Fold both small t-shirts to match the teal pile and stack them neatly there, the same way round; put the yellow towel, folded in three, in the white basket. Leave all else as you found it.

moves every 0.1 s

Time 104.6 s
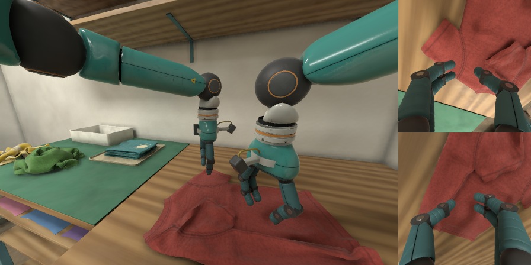C514 R535553306504600507461495592034t500474645i512525647m488525647e587467261 L508551344502600502502502400034t500526646i512475647m488475646e443480305 E518514

R529500508498513501500e514499493 L497499502499517500500
R530500509499513501500e514498493 L496499502500517500500
R531500509499513501500e514500492 L496499503500517501500
R532500509499513501500e513502491 L497499503499517501500
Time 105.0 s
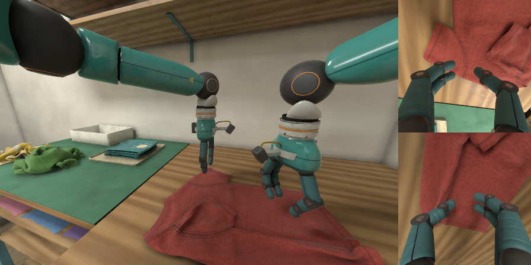C514 R548552310503600504479497598034t500474645i512525647m488525647e594466258 L507550345502600502476502403034t500526646i512475647m488475646e443480305 E518514

R533500510499513502500e513502491 L497499503499517501500
R535501510498514502500 L496501502499517501500
R536501510498513501500 L495501503500517501500
R535499510499512501500 L496500503500516500500
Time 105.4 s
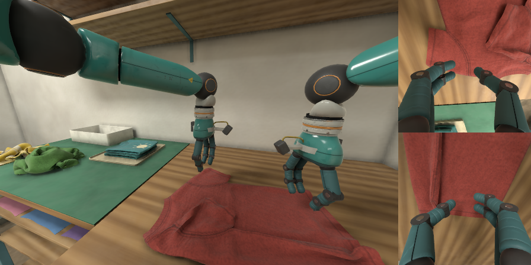C514 R563552314501600501499499600034t500474645i512525647m488525647e599468254 L505550346501600501452501412034t500526646i512475647m488475646e443480305 E518514

R531500509499511501500 L496500503500514500500
R525500507499509500500 L497500502499511501500
R518500505499506500500 L498500502500508501500
R511500503500504500500 L499500501500505500500
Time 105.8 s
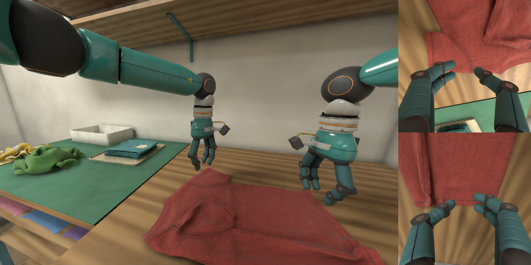C514 R573552317500600500511500599034t500474645i512525647m488525647e601469252 L504550347500600500440500420034t500526646i512475647m488475646e443480305 E518514

R505501502
R501500501
R500500500
hold
B504501499
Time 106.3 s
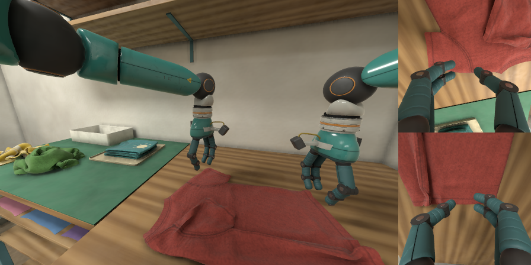C514 R574552317500600500512500599034t500474645i512525647m488525647e601470252 L504550347500600500439500421034t500526646i512475647m488475646e443480305 E518514

B517502496
B533504492
B544506490
B546506489
